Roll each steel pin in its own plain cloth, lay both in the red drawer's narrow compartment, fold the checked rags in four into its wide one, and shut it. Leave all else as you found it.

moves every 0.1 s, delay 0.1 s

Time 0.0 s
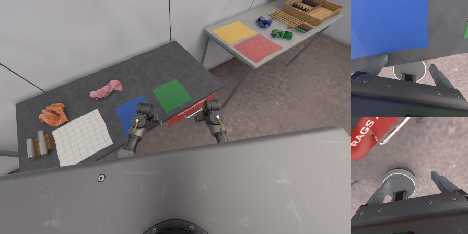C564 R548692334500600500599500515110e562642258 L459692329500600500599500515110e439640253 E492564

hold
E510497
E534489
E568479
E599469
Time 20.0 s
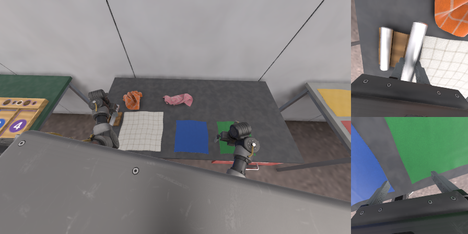C560 R580690310500600500598500479110e556642240 L385690363500600500600500497029e420633294 E512560

R503501498 L504495501 B500500442
B500500448
B500500461
R499499499 B500500480
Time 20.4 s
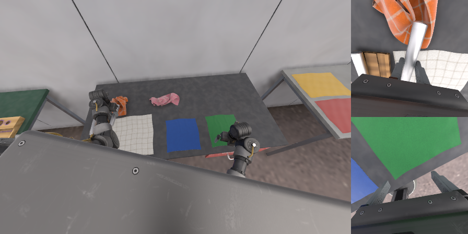C560 R580691309500600500598500479110e554642240 L385690363499600500600501496029e418633293 E512560

R498499500 L497497498
L497497498
hold
hold
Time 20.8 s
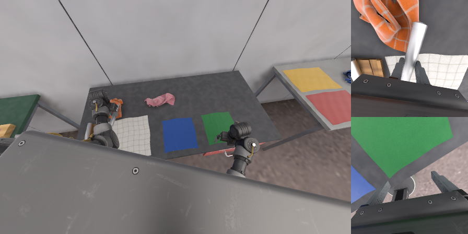C560 R580690309500600500598500479110e555642241 L385690363500600500600500497029e418633292 E512560

hold
hold
hold
L516497485500506500500
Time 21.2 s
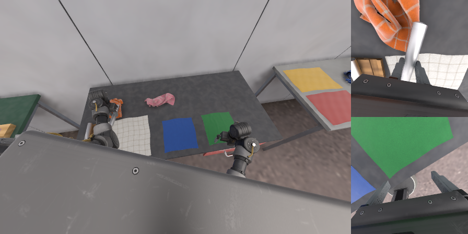C560 R580690309500600500598500479110e554642241 L385690363500600500600500496029e417633292 E512560

L532497470500512500500
L544499459500516500500
L544497461500516500500
L544499463500516500500
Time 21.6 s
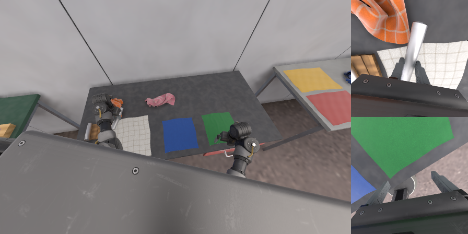C560 R580690309500600500598500479110e555642241 L396690352499600500598501481029e427640278 E512560

L542499466500516500500
L543500468499516500500
L543500470499516500500
L545500472500516500500
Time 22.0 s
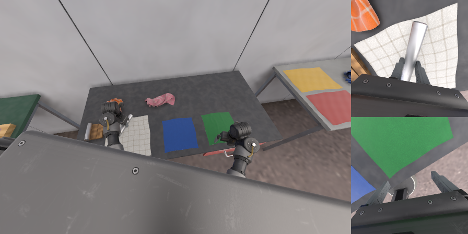C560 R580690309500600500598500479110e555642241 L413691339499600500592501461029e436643263 E512560

L544499474500516500500
L544499478500515499500
L543499481500515499500
L544500485500516499500
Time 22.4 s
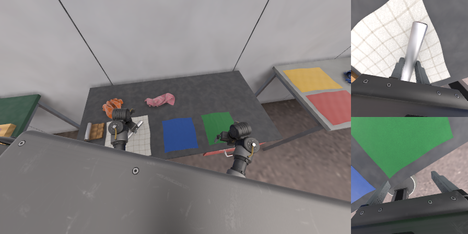C560 R580690309500600500598500479110e554642241 L429692330500600500582500442029e441644253 E512560

L544500487500516500500
L546500490500515500500
L547499492500514500500
L551499495500514500500
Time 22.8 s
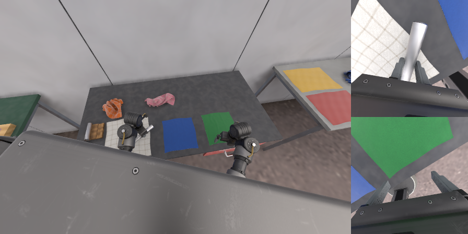C560 R580690309500600500598500479110e554642241 L447693325500600500568500427029e441644248 E512560

L554499496500514500500
L557499497500513500500
L559499498500514500500
L559499499500514499500
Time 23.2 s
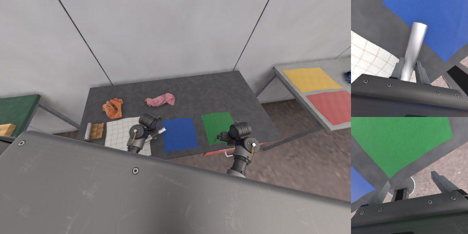C560 R580690309500600500598500479110e554642241 L468693324499600500554501416029e442644252 E512560

L557499499500514499500
L554500500500513500500
L551500500500513500500
L545500501500514499500
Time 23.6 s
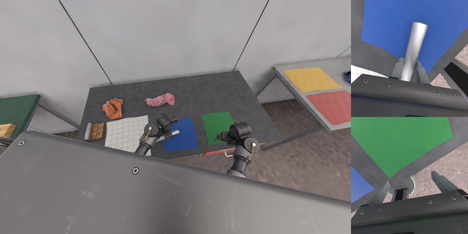C560 R580691309500600500598500479110e554642241 L489695323499600500537501407029e447643261 E512560

L540499501500514499500
L530500502500513500500
L523501502500512500500
L515503501500508500500
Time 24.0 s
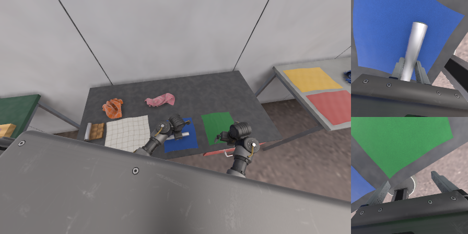C560 R580691309500600500598500479110e554642241 L503696324499600500520500402029e452641268 E512560

L510504501500504500500
L505507501
L503507501
L501504500
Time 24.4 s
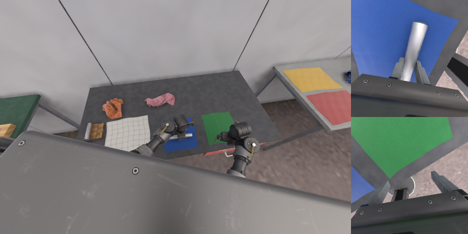C560 R580691309500600500598500479110e554642241 L507700324499600500514500401029e453640270 E512560

hold
hold
hold
hold
hold
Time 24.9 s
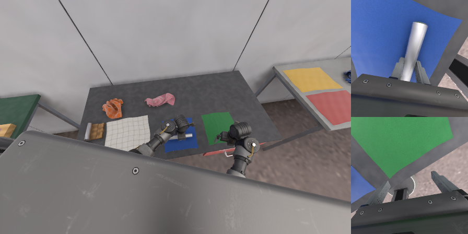C560 R580691309500600500598500479110e554642241 L507701324499600500514500401029e453640271 E512560

L501497499
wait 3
L500499500
L500501500
hold
L500498499
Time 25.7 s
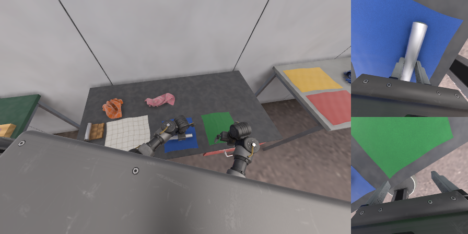C560 R580691309500600500598500479110e554642241 L507702324499600500514500401029e453640271 E512560

hold
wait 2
L500498499
L500500500
hold
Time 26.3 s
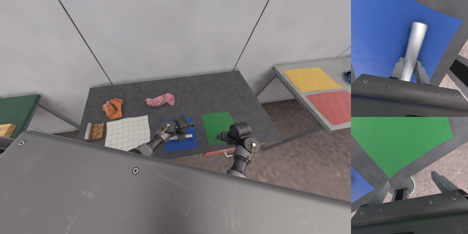C560 R580691309500600500598500479110e554642241 L507702324499600500514500401029e452640271 E512560

hold
hold
L500498499
L500499499
hold
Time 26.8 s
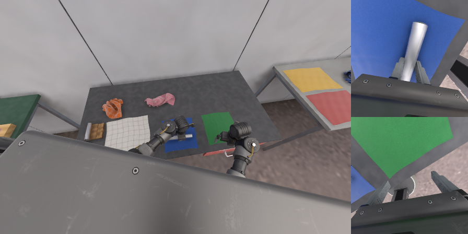C560 R580691309500600500598500479110e554642241 L507703324499600500514500401029e452640271 E512560

hold
hold
L500498499
L500499499
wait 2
L500499500
hold
L500502500500500500515
L500501500
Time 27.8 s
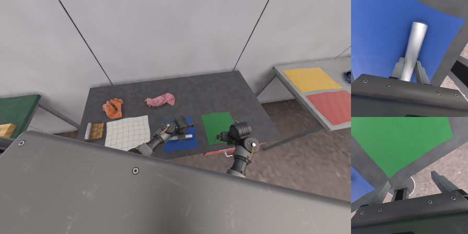C560 R580691310500600500598500479110e554642241 L507703324500600500514500401030e452640272 E512560

L499501499500500500516
hold
hold
L500500500
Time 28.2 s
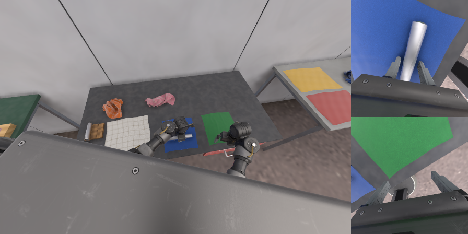C560 R580691309500600500598500479110e554642241 L507704324500600500514500401046e452641272 E512560

hold
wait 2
R497500500500494500492 L500495500
R493501501500488500484 L500490500
R490502501500484500500 L500487499
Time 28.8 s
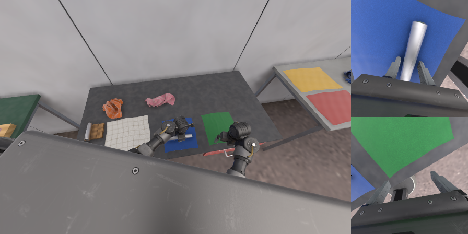C560 R579691310500600500599500486094e554642241 L507702324500600500515500401046e452641271 E512560

R491502500500484500500 L499489499
R494501500500489500500e501501496 L500493500
Re505502492
Re509502489 L500499500
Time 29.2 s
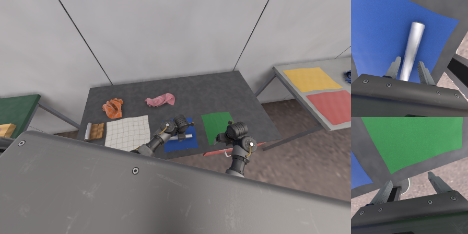C560 R576691310500600500600500501094e554642240 L507699324500600500515500401046e453641270 E512560

Re510502489
Re510502490
R498500500500497500492e508502492 L500498500
R495501500500491500500e505501494 L500495500
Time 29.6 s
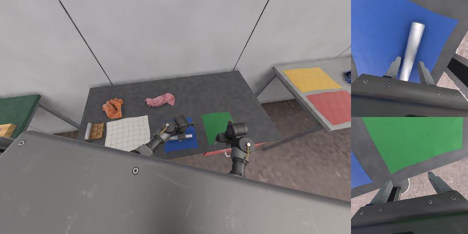C560 R576691310500600500600500503094e558643236 L507699324500600500515500401046e453641270 E512560

R491501501500486500484 L500492500
R489502501500484500500 L499491499
R489502501500484500492 L499493499
R489502500500484500500 L499495499
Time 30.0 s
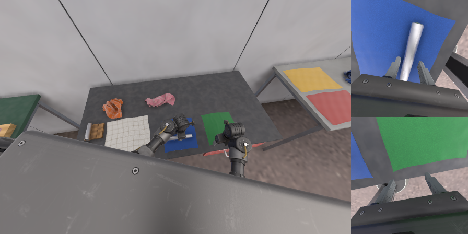C560 R572692310500600500598500522070e558643236 L507696324500600500514500401046e454641269 E512560

R490501500500487500500e501501496 L499497499
R494500500500492500500e505501495
R498500500e506501495
R499500500500498500497e505500496 L500500499
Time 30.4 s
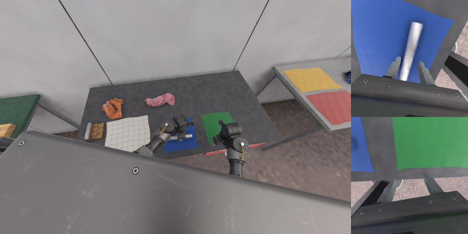C560 R570692310500600500594500534070e559643235 L506695324500600500514500401046e454641268 E512560

R493501500500492500500e503500497 L499500498
R488501501500486500497e500500498 L496500497
R484502500500482500500 L494500495
R482501500500481500496 L492500494500500500497
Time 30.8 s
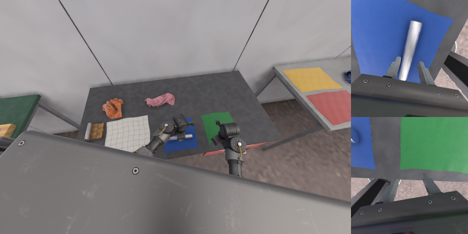C560 R566693310500600500588500548064e559643234 L505695323500600500514500401046e453641267 E512560

R481501500500481500500 L491500492
R480501500500482500497 L490500490500500500496
R479501500500482501500 L489501489
R478501500500482501497 L488501488
